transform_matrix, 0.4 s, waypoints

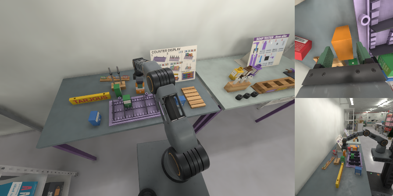R 636 139 99, -1 1 -100, -100 5 1, 66. Base. Camera 14 157 709, 61 -8 -79, -13 -99 0
matrix: -0.052 -0.999 -0.006 0.636 -0.999 0.052 0.007 0.139 -0.007 0.007 -1.000 0.099; gripper: 0.066
base: 0.000 0.000 0.000

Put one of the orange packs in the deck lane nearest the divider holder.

matrix: -0.041 -0.999 -0.005 0.636 -0.999 0.041 0.007 0.139 -0.007 0.006 -1.000 0.081; gripper: 0.055
